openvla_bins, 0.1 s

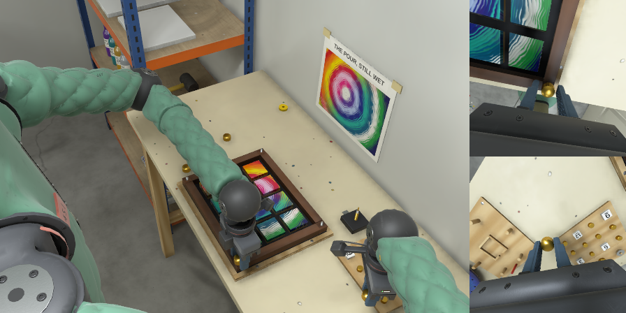R 282 287 1015, 0 72 70, 3 -70 72, 24. L 12 241 1156, 1 72 70, 47 61 -64, 35. Base. Camera 1029, -1 -72 -70

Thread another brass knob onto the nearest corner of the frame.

127 121 130 128 121 119 0 128 119 121 128 128 128 81 128 128 128
